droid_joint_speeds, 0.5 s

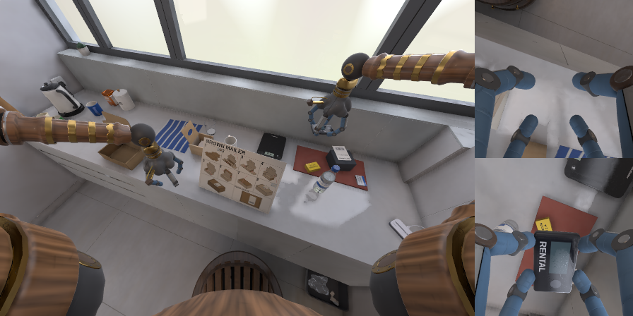R joints 59 110 -107 96 109 -72 76, 704 -412 311, 1 -1 -100, 72 -70 1, 70, tips 0 -46 177, 46 10 177, 7 44 176, -43 -9 175. L joints 65 103 -117 126 84 -61 15, 520 335 158, -1 0 -100, -71 70 1, 76, tips 0 48 179, 47 0 179, 0 -48 179, -48 0 179. Torso joints 391. Base. Head 0 52. Camera 112 0 829, 62 0 -79, 0 -100 0

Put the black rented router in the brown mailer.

[0.07, -0.06, 0.25, 0.47, -0.15, -0.11, 0.49, 0.72, 0.000, 0.000, 0.000, 0.002, 0.002, 0.002, -0.003, 0.000, 0.000, 0.000, 0.000, 0.000, 0.00, 0.00, 0.00, 0.00, 0.00, 0.00, 0.00, 0.61, 0.000, 0.000, 0.000, 0.000, 0.000, 0.000, 0.000, 0.000, 0.000, 0.000, 0.000, 0.000, -0.001, 0.000, 0.000, 0.000, 0.00, 0.00]
